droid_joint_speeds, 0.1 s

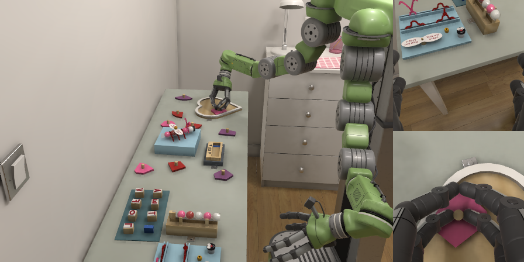R joints 57 30 25 34 91 -143 29, 440 -511 43, 25 59 -77, 92 -40 -1, 0, tips 18 -5 146, 18 8 146, -18 12 147, -18 -13 147. L joints 76 11 35 59 115 -140 57, 387 564 139, 76 -40 -52, -48 -88 -3, 126, tips 18 74 147, 18 -74 147, -18 -74 147, -18 74 147. Torso joints 663. Base. Camera 648 1430 899, -5 -89 -45, -100 6 -1

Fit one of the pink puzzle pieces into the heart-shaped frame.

[0.00, 0.01, -0.01, 0.00, -0.01, 0.01, 0.00, 0.95, 0.000, -0.066, 0.005, 0.000, 0.055, 0.005, 0.000, 0.051, 0.005, 0.000, -0.055, 0.005, 0.00, 0.00, 0.00, 0.00, 0.00, 0.00, 0.00, 0.00, 0.000, 0.000, 0.000, 0.000, 0.000, 0.000, 0.000, 0.000, 0.000, 0.000, 0.000, 0.000, -0.001, 0.000, 0.000, 0.00]
